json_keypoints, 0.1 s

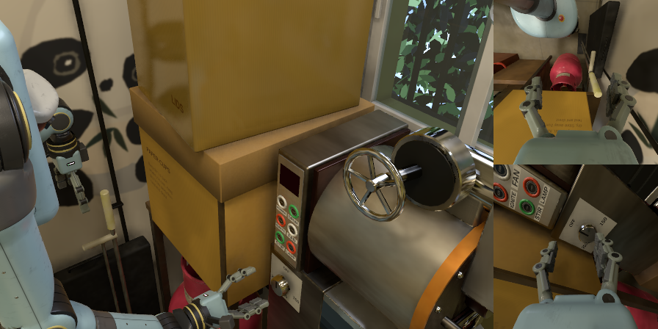R 455 -155 820, 100 0 -3, -3 -54 -84, 64. L 202 243 933, 0 0 -100, 0 100 0, 104. Camera 12 -738 1650, 48 67 -56, 81 -58 0
{"right": {"points": [335.5, -154.3, 823.8, 456.7, -132.0, 855.2, 454.2, -177.4, 784.3]}, "left": {"points": [201.9, 242.5, 1053.4, 201.9, 304.5, 933.4, 202.2, 180.6, 933.4]}}

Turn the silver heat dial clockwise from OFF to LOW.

{"right": {"points": [335.6, -154.2, 802.6, 456.8, -132.0, 833.9, 454.2, -177.4, 763.1]}, "left": {"points": [202.0, 242.5, 1031.1, 202.1, 304.6, 911.2, 202.2, 180.6, 911.1]}}
